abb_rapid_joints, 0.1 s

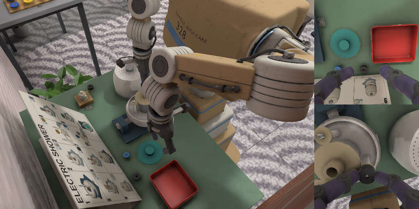R joints 132 -6 -115 116 -47 24 -37, 272 -42 157, 0 0 -100, -35 -94 0, 17, tips 0 -17 145, 0 17 146. L joints 126 24 -116 111 -68 25 84, 370 202 186, 0 0 -100, 0 100 0, 34, tips 0 26 146, 0 -25 146. Torso joints 461. Base. Camera 565 477 831, -33 -49 -80, -83 56 0
T_ROB_R: MoveAbsJ [132.0,-6.4,-115.1,115.7,-46.6,24.2,-36.9], vmax, fine, tool0;
T_ROB_R: g_MoveTo 17.3;
T_ROB_R: Set_thumb [0.0,-17.0,145.4];
T_ROB_R: Set_index [0.0,17.0,145.8];
T_ROB_L: MoveAbsJ [126.3,23.8,-116.4,110.6,-68.4,25.2,84.1], vmax, fine, tool0;
T_ROB_L: g_MoveTo 34.5;
T_ROB_L: Set_thumb [0.0,25.8,145.8];
T_ROB_L: Set_index [0.0,-25.3,146.4];
Set_torso [461.4];
Set_base [0.0,0.0,0.0];

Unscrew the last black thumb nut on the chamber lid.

T_ROB_R: MoveAbsJ [134.7,-7.6,-118.3,115.7,-42.0,25.0,-65.2], vmax, fine, tool0;
T_ROB_R: g_MoveTo 2.7;
T_ROB_R: Set_thumb [0.0,8.4,132.6];
T_ROB_R: Set_index [0.0,-19.0,125.0];
T_ROB_L: MoveAbsJ [126.1,23.8,-116.5,110.6,-68.3,25.1,84.0], vmax, fine, tool0;
T_ROB_L: g_MoveTo 34.6;
T_ROB_L: Set_index [0.0,-25.5,146.3];
Set_torso [462.4];
Set_base [0.1,0.0,0.0];
